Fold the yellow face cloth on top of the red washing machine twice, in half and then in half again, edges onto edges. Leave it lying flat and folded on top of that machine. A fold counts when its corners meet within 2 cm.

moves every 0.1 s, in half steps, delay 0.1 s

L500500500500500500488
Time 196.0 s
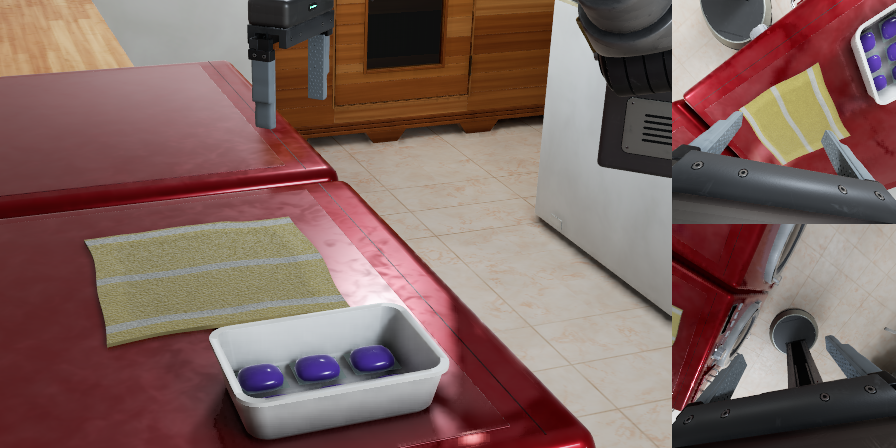C524 R545568626500600500544500590110e605484661 L490585525500600500456500410110e540507487

L494514510500526500500
L485534527500566500475
L479550537500592500500
L477556540500600500479
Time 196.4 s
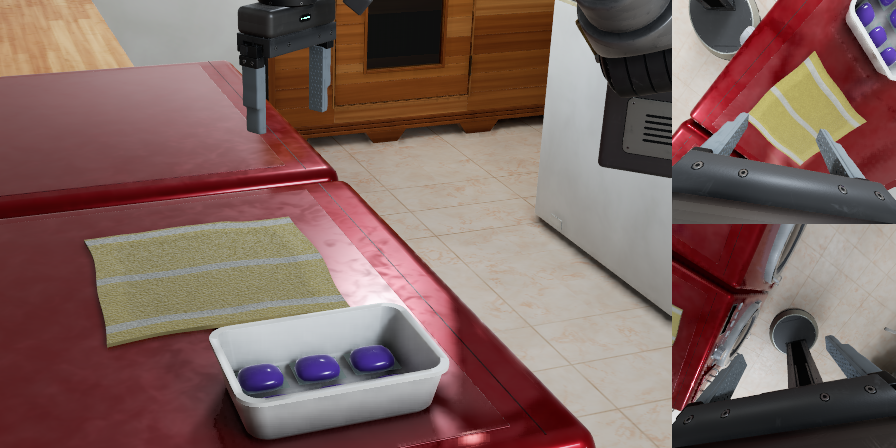C524 R545568626500600500544500590110e605484661 L487591529500600500425500434085e535507491

L477556540500600500500
L477552540501600502487
L479552539501602502500e459520532
L479552539500602500488e455530530
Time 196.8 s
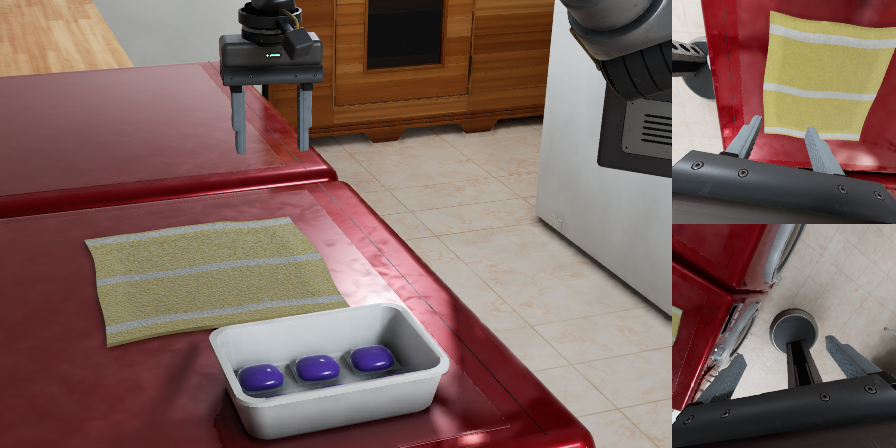C524 R545568626500600500544500590110e605484661 L482603538500600500400500501060e527510499

L477554540500602500500e454536528
L477556540502600499500e457536529
L477554540501600502500e459536530
L479552539501600502500e461536533
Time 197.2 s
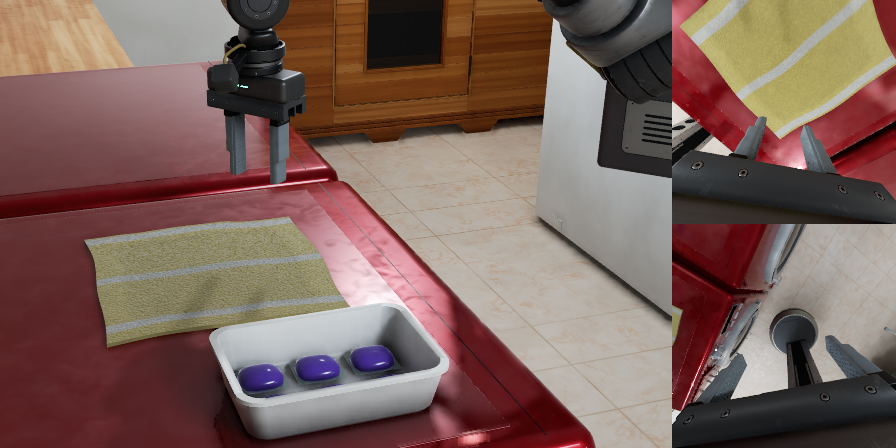C524 R545568626500600500544500590110e605484661 L477614546500600500427501568049e517517506

L480556534501588502500e464534534
L485564527500566500497
L491550517500540500500
L497524506501518502500
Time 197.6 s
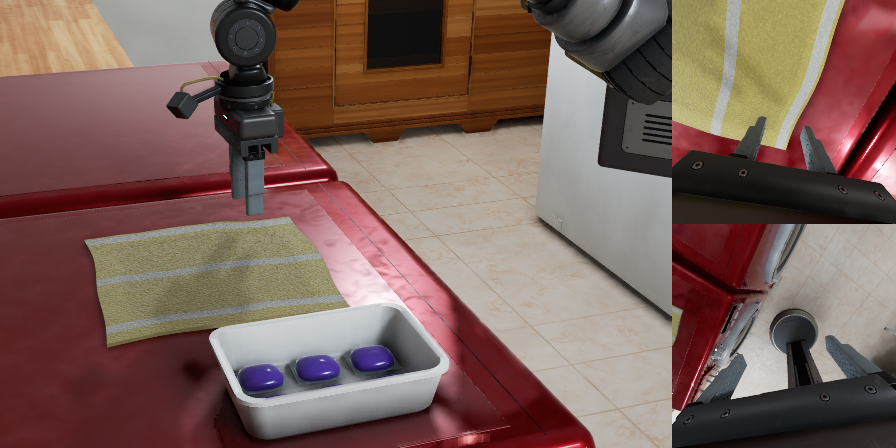C524 R545568626500600500544500590110e605484661 L474626552500600499468501595046e511524513

hold
hold
hold
hold
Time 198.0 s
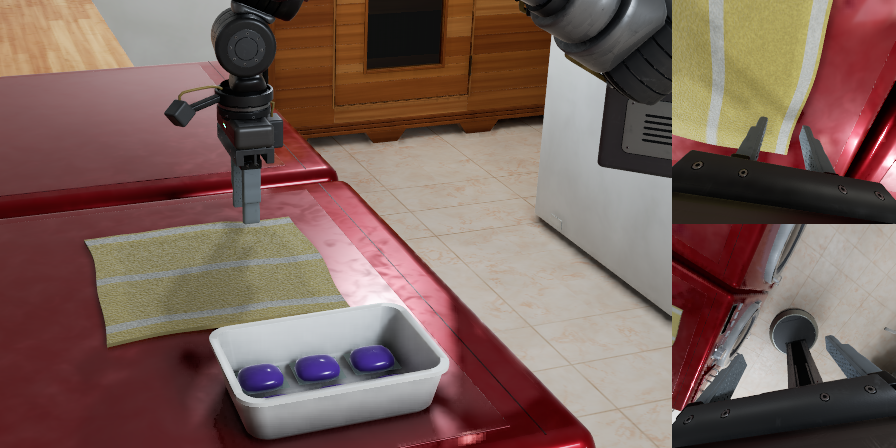C524 R545568626500600500544500590110e605484661 L474627552500600500470500596046e511524512

hold
hold
hold
hold
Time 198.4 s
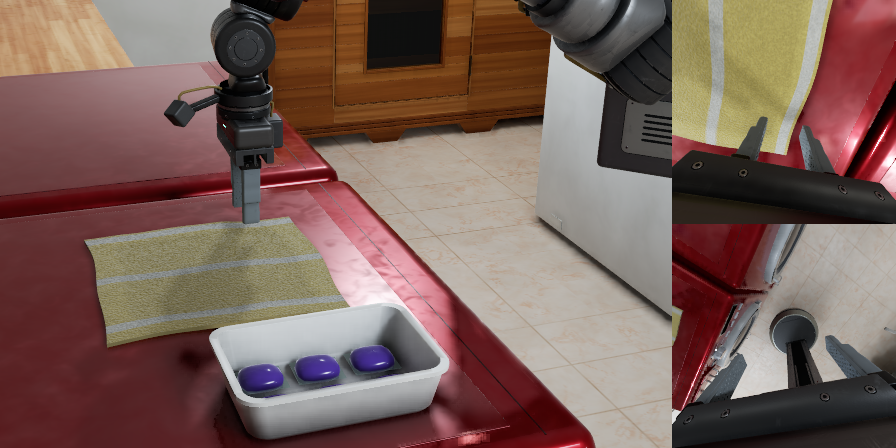C524 R545568626500600500544500590110e605484661 L474627552500600500470500595046e511524512

L502506499
L505516497501500497500
L505520497
L503518498
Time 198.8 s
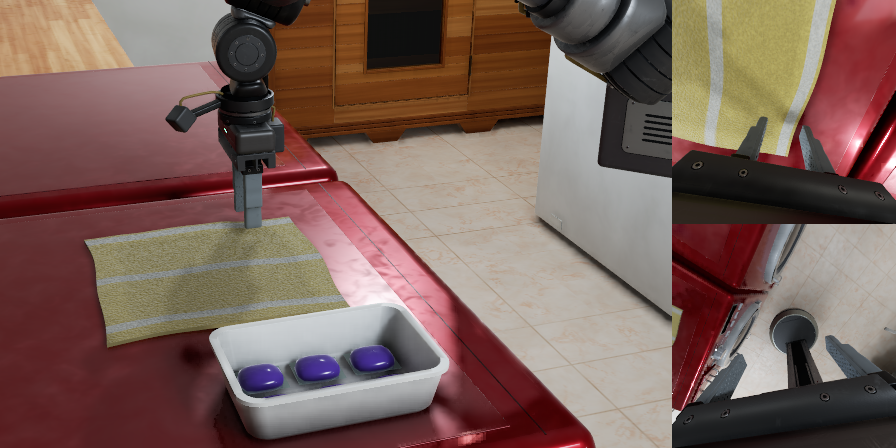C524 R545568626500600500544500590110e605484661 L475629552501600500470500595046e510525512

L502512499
L502508499
L500506500
L500506500500500500493
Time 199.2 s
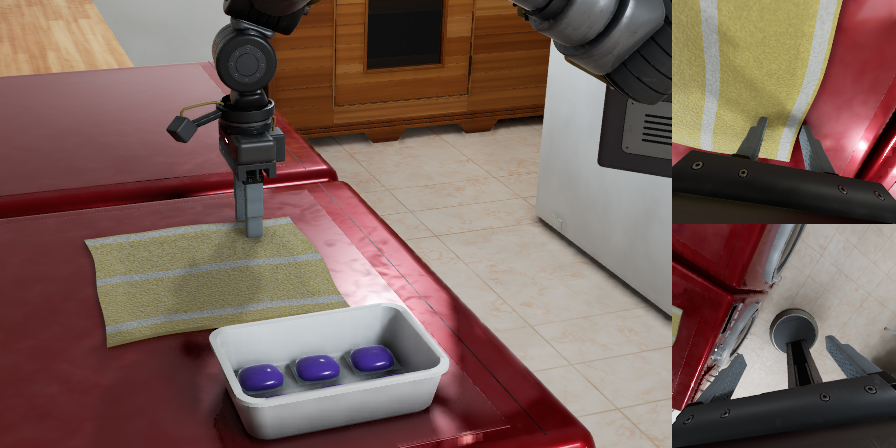C524 R545568626500600500544500590110e605484661 L475632552501600500470500595045e509527512

L502506499
L501506497500500500490
R500500500 L502506495500500500490
L502504495500500500490
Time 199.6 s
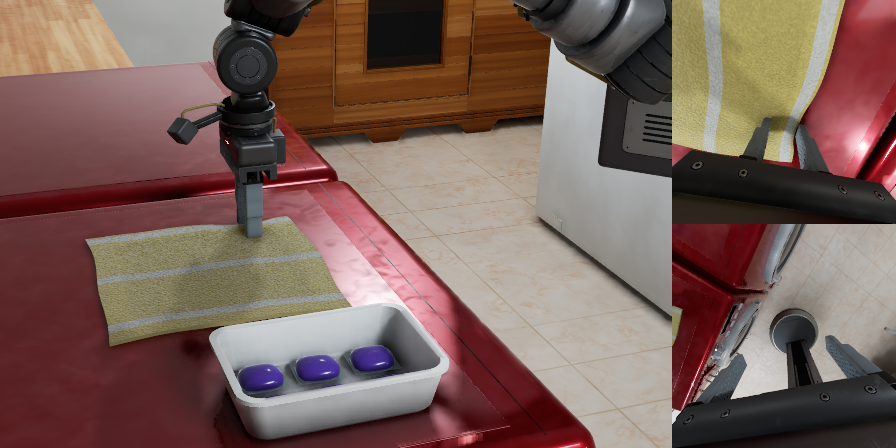C524 R545568626500600500544500590110e605484661 L475632551501600500470500595033e509527512

L502504495500500500490
L502506495500500500490
L501506493
L502506492500500500492
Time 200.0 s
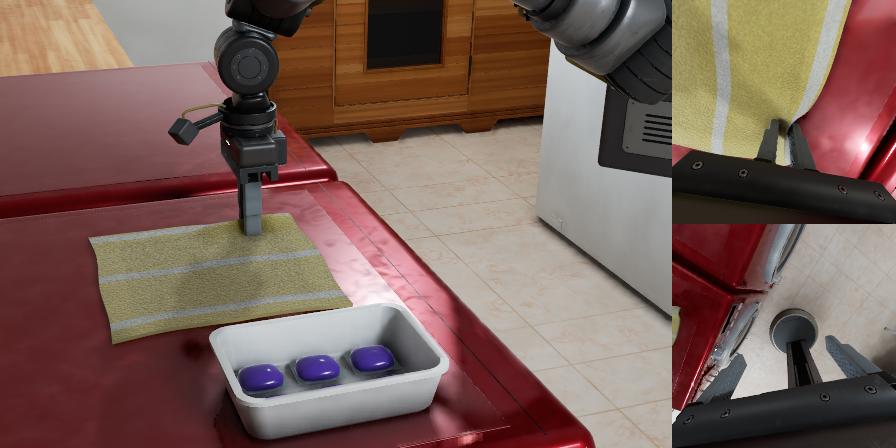C524 R545568626500600500544500590110e605484661 L475632550500600500470500596016e510527511

L502506492
L502506492500500500497
L502506492
L502506492
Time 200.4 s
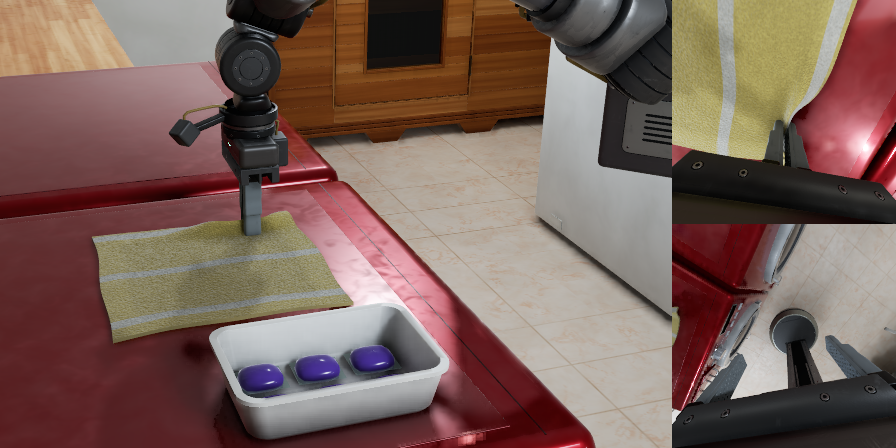C524 R545568626500600500544500590110e605484661 L476632549500600500470500595004e510527510

hold
hold
L501506497499500498508
hold
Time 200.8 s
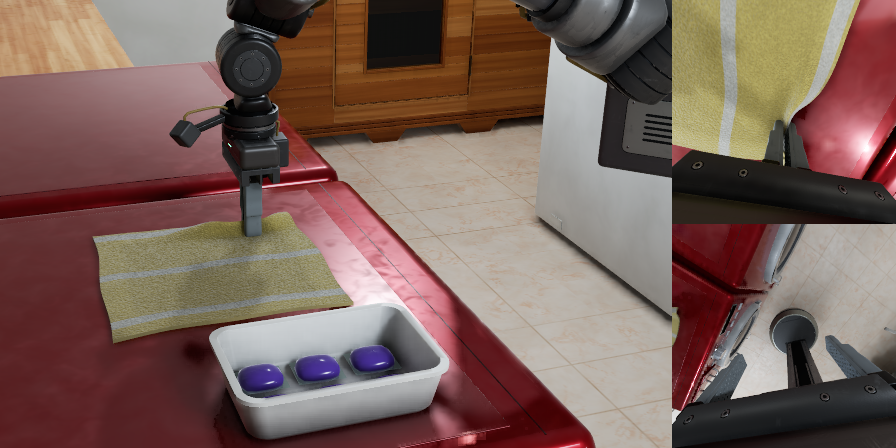C524 R545568626500600500544500590110e605484661 L476632549500600500470500595004e510527509

hold
L501506497500500500500
hold
hold
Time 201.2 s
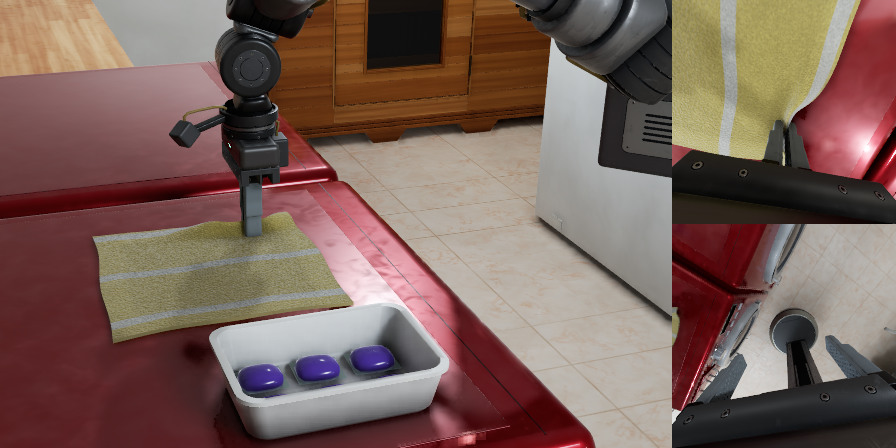C524 R545568626500600500544500590110e605484661 L476632548500600500470500595005e510527509

L502496492522500506500
L504488486545498514500
L507484480556498519500
L510482476558500518500
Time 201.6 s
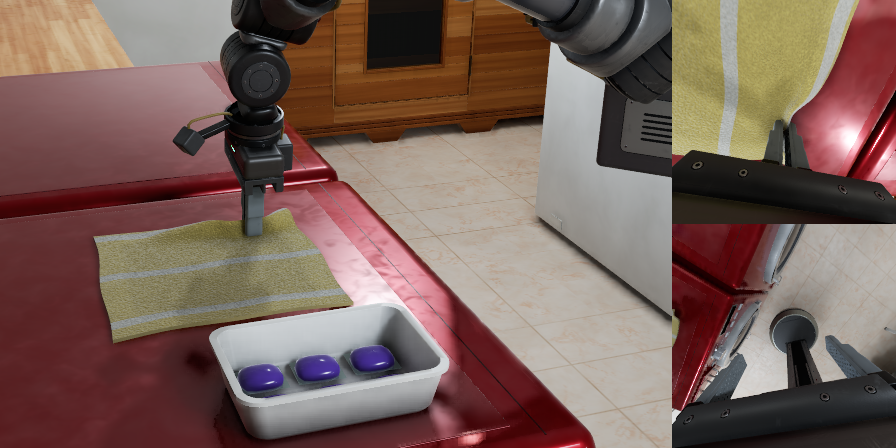C524 R545568626500600500544500590110e605484661 L476630547494598520470479593005e515530496

L511482478558500518500
L509482479555500517500
L509486479553500516500
L512488480550500516500e595706428
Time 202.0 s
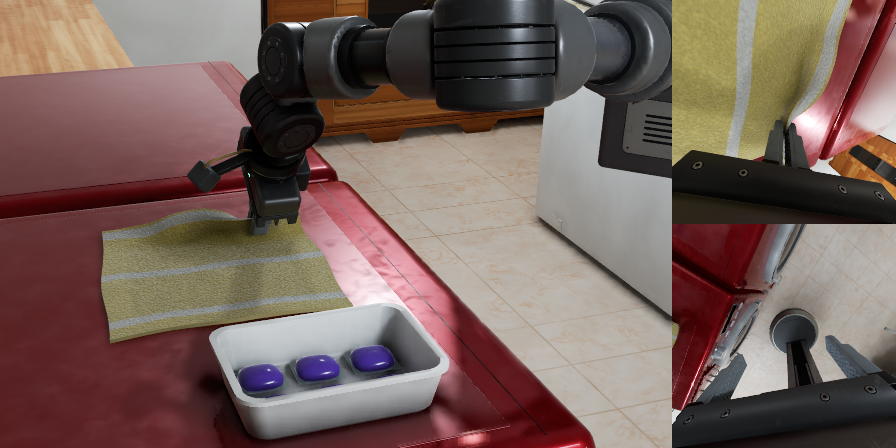C524 R545568626500600500544500590110e605484661 L478626541481577560477437574005e539562459

L514488472545500514500
L517486456535500510500
L522482449524500507500
L527482441
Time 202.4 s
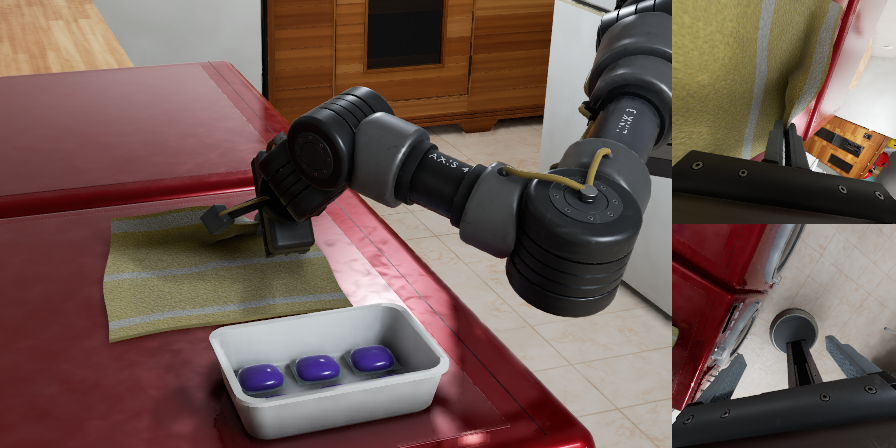C524 R545568625500600500544500590110e605484661 L482623533475556579483417554005e555595454

L529484433491500496500e529494486
L527488430475500491500e511454482
L527494430465500487500e497434483
L528500432463502486500e495432487
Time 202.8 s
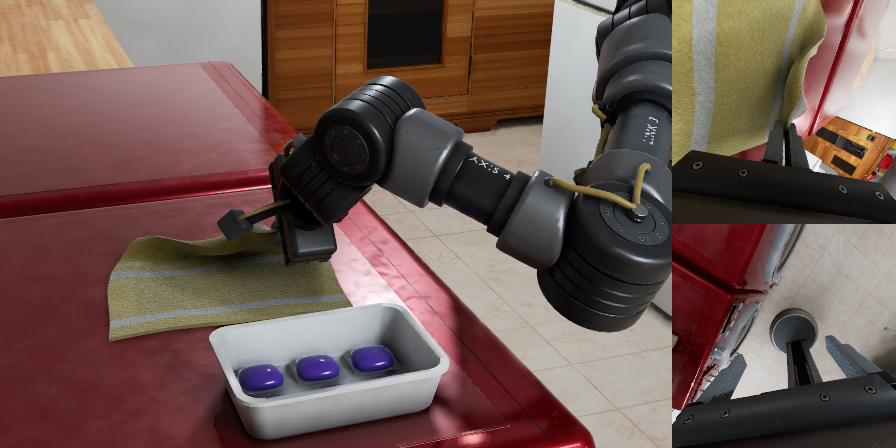C524 R545568625500600500544500590110e605484661 L488620518477567571480426564005e560590451

L519502453471502489500e492450493
L509502479e492474498
L501500497495500498500
hold
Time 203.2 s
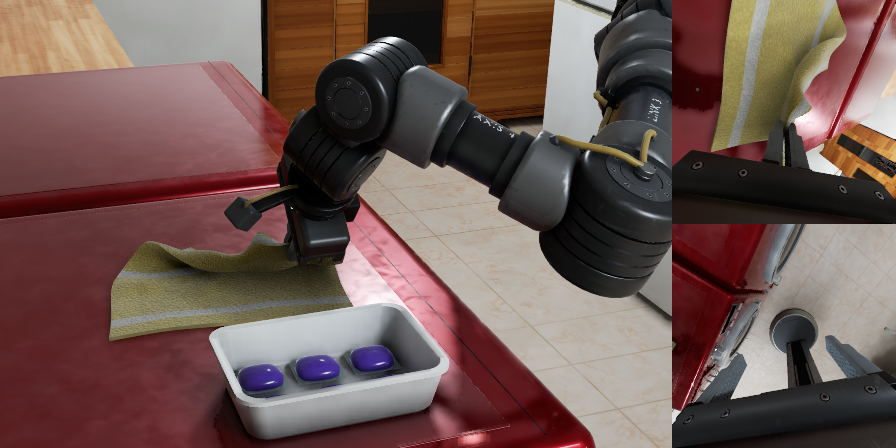C524 R545568626500600500544500590110e605484661 L490621512481576562477435573005e559584450

hold
L500500500
hold
hold
hold
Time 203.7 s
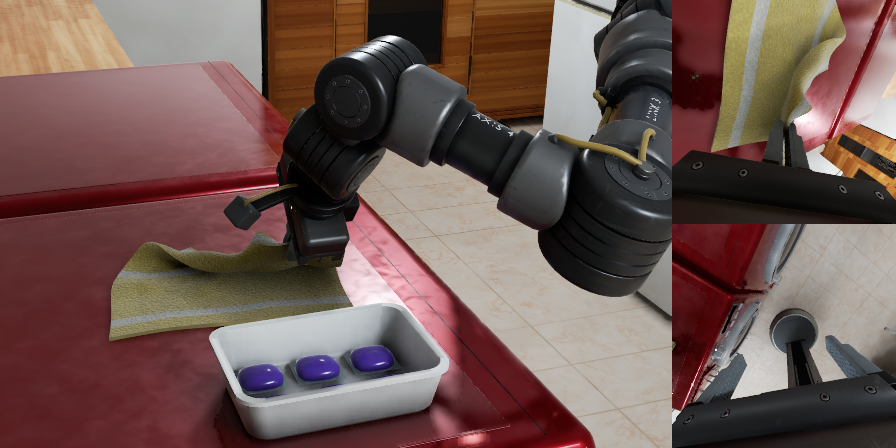C524 R545568626500600500544500590110e605484661 L490621512480576561477436573005e559584450

hold
L507502492
L513504482e513500495
L514504476e519500494
L515506473499500498500e518500495
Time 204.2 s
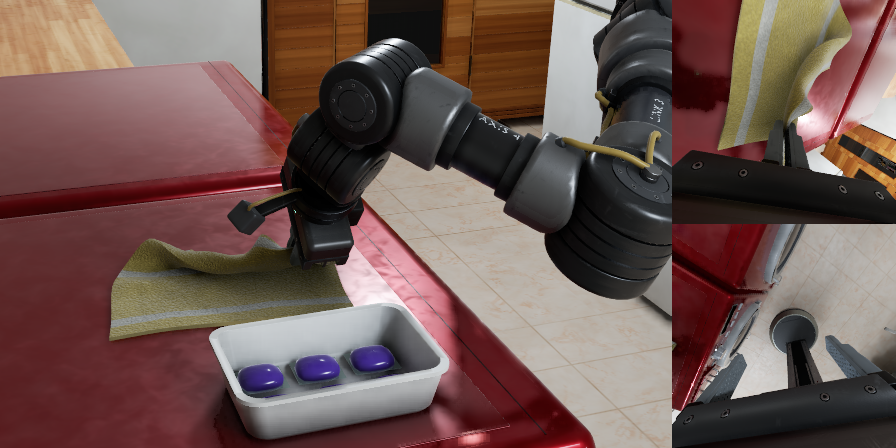C524 R545568626500600500544500590110e605484661 L492621509481577561477436573005e562584449

L514506476e516504496
L513504479500500500510
L508500486
L502494495498500501519
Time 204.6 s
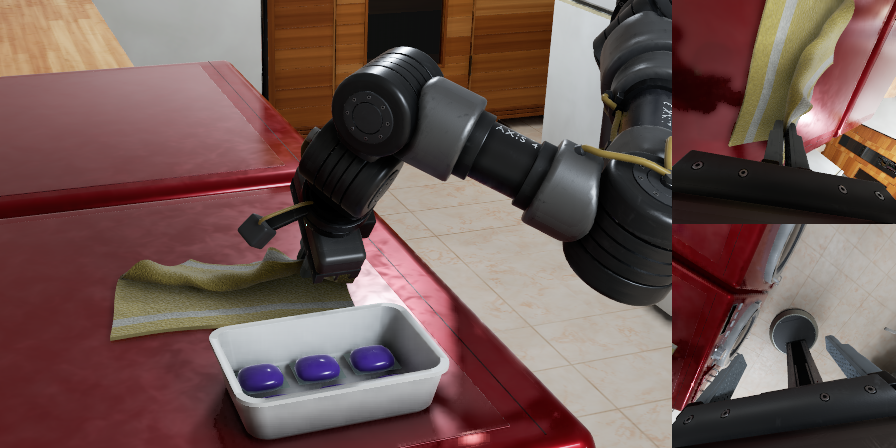C524 R545568626500600500544500590110e605484661 L495622504481576562477435573008e565585448

L500490500
L502488499e499488498
L504482491e502478495
L505478484e508474493
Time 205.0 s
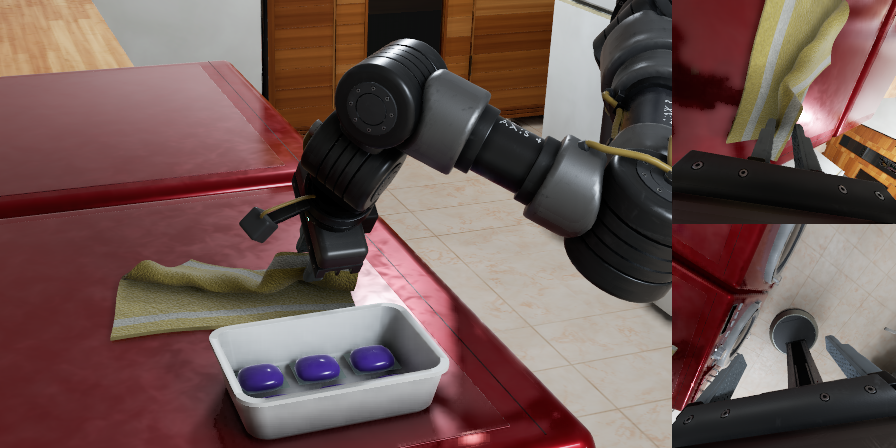C524 R545568626500600500544500590110e605484661 L495619503481577561477436573024e565583448

L504484486e506480494
L502492495
hold
L501500502
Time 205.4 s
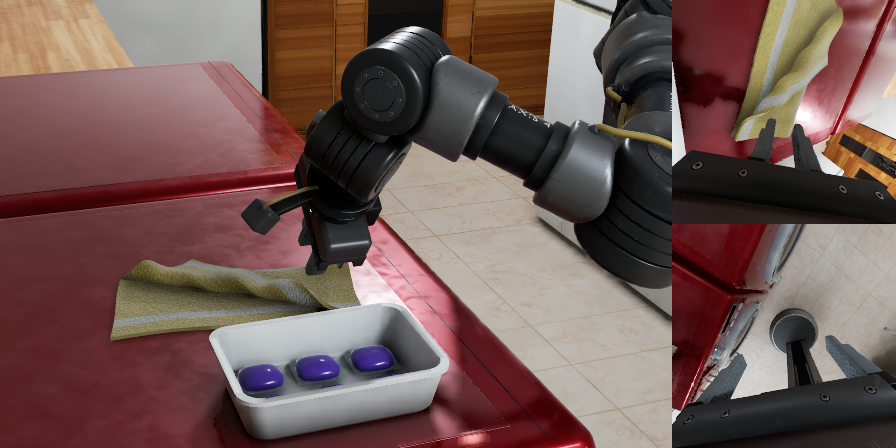C524 R545568626500600500544500590110e605484661 L495617502480577561477436573024e566580447

hold
L484498512499502498505
L451496535496504500500
L423496555488508500510e407460531
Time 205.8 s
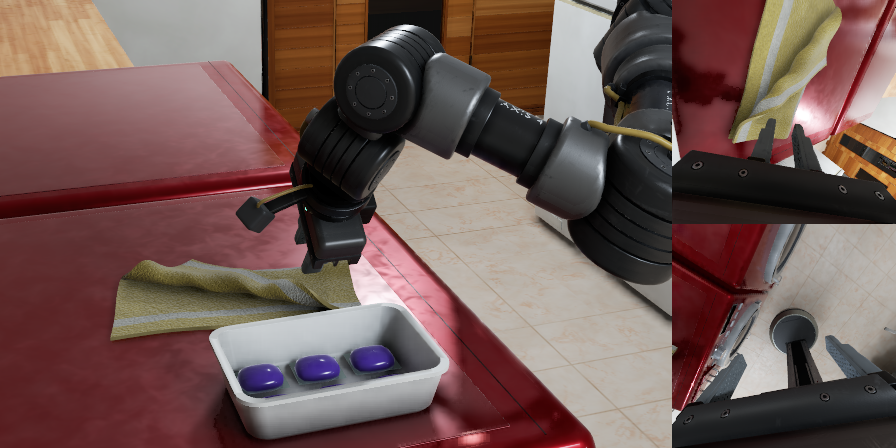C524 R546568625500600500544500590110e605484661 L493617503482577561477437574024e564580447

L416500558478514498500e387442545
L416506558469520499514e378418561
L424514556461528499500e381396578
L426518553450534501516e377368608
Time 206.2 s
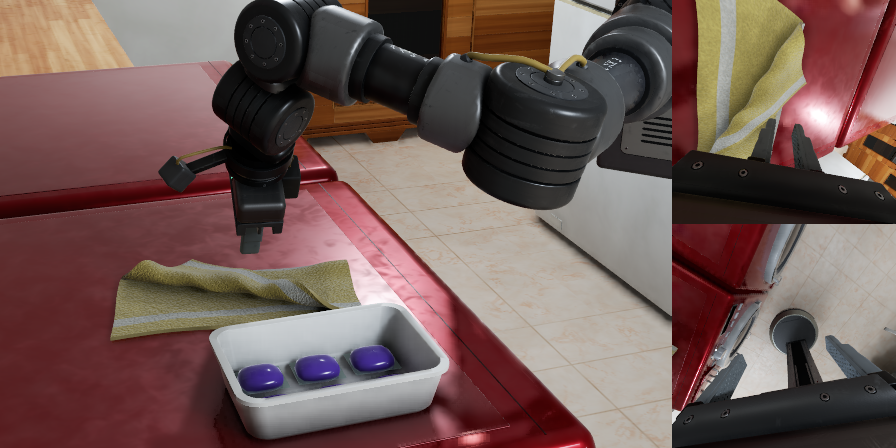C524 R545568626500600500544500590110e605484661 L476618515489587549486450586028e542567456

L427520545441540501500e380354642
L440526540438540500500e395378661
L456530532440540499500e414416662
L475536516453530499500e442460622
